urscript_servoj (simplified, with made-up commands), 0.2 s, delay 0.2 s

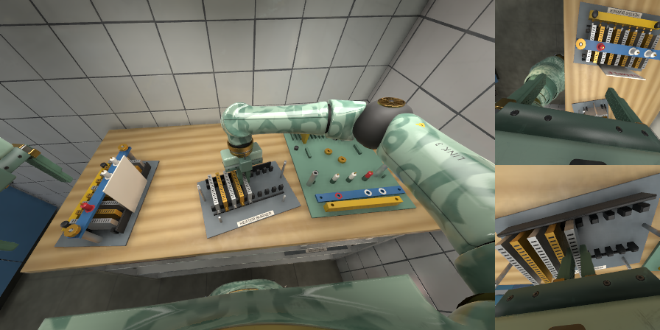R joints 89 13 -96 87 123 -104 94, 441 -24 61, -18 -4 -98, 23 -97 0, 11. L joints 63 85 -31 139 156 -136 6, 301 343 248, 1 0 -100, 98 -18 1, 110. Torso joints 309. Base. Camera 152 -7 517, 61 -6 -79, -10 -100 0
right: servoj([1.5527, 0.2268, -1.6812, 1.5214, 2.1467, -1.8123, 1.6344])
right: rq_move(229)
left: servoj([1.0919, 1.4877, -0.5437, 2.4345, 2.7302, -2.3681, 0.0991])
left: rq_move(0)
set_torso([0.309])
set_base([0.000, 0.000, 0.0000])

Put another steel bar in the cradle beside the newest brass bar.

right: servoj([1.5445, 0.2274, -1.6822, 1.5187, 2.1346, -1.8057, 1.6292])
right: rq_move(255)
